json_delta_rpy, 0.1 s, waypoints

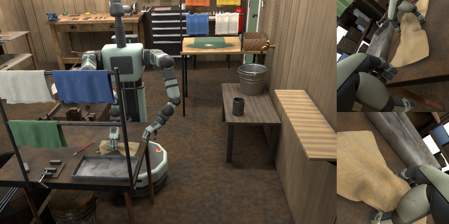R 543 -6 735, 1 0 -100, 100 -10 1, 56, tips 13 5 104, 18 74 105, 3 74 106, -11 75 102. L 543 193 775, 9 -14 -99, -53 83 -16, 50, tips 13 -8 105, 18 -71 106, 3 -70 105, -11 -72 102. Base. Camera 1969 364 1724, -88 -3 -47, -1 100 -4

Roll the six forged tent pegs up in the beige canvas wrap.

{"right": {"rotation": {"roll": 0.1, "pitch": 0.4, "yaw": 0.0}, "thumb": {"thumb_x": 0.0, "thumb_y": -1.2, "thumb_z": 0.0}, "index": {"index_x": 0.0, "index_y": 0.5, "index_z": 0.0}, "middle": {"middle_x": 0.0, "middle_y": 0.6, "middle_z": 0.0}, "ring": {"ring_x": 0.0, "ring_y": 0.6, "ring_z": 0.0}}, "left": {"position": {"x": 0.7, "y": 0.8, "z": 0.2}, "thumb": {"thumb_x": 0.1, "thumb_y": -0.6, "thumb_z": 0.0}, "index": {"index_x": 0.0, "index_y": 0.1, "index_z": 0.0}, "middle": {"middle_x": 0.0, "middle_y": -0.3, "middle_z": 0.0}, "ring": {"ring_x": -0.1, "ring_y": -1.3, "ring_z": 0.0}}, "base": {"forward": 0.4, "left": 0.0, "turn_left": 0.0}}
